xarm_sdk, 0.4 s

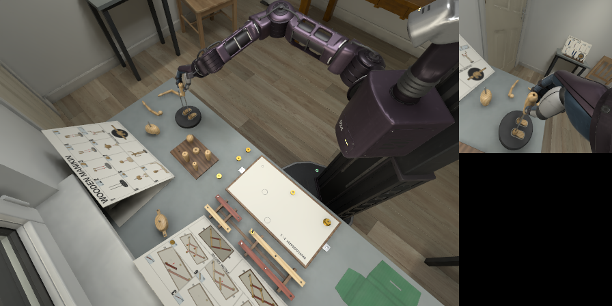R 658 -280 940, 35 17 -92, 63 -77 10, 13, tips 12 24 105, 21 50 106, 5 49 104, -8 35 51, -18 34 45. Base. Camera 480 363 1606, 0 -46 -89, -100 3 -2
arm.set_servo_cartesian([657.5, -280.0, 939.7, 174.1, -22.0, 41.6])
arm.set_gripper_position(141)
arm.move_thumb(12.4, 23.5, 104.9)
arm.move_index(20.8, 49.9, 105.8)
arm.move_middle(4.9, 49.0, 104.4)
arm.move_ring(-8.1, 35.0, 50.8)
arm.move_little(-18.2, 34.3, 45.5)
base.move(0.0, 0.0, 0.0)

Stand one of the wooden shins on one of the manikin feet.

arm.set_servo_cartesian([656.7, -280.4, 892.9, 174.2, -22.5, 41.6])
arm.set_gripper_position(2)
arm.move_thumb(14.1, 29.7, 103.7)
arm.move_index(19.7, 44.9, 104.1)
arm.move_middle(4.9, 48.7, 104.2)
arm.move_ring(-8.1, 35.0, 50.9)
arm.move_little(-18.0, 34.3, 45.4)
